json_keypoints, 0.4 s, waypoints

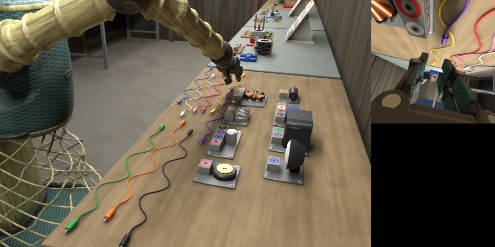R 836 208 79, 28 77 -58, -94 35 1, 30. Base. Camera 755 -1140 501, -8 89 -44, 100 10 0
{"arm": {"points": [802.1, 116.0, 148.3, 859.5, 199.3, 79.0, 812.9, 216.8, 79.4]}, "base": [0.0, 0.0, 0.000]}

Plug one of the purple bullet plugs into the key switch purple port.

{"arm": {"points": [801.5, 116.5, 144.6, 858.9, 199.7, 75.3, 812.3, 217.2, 75.6]}}
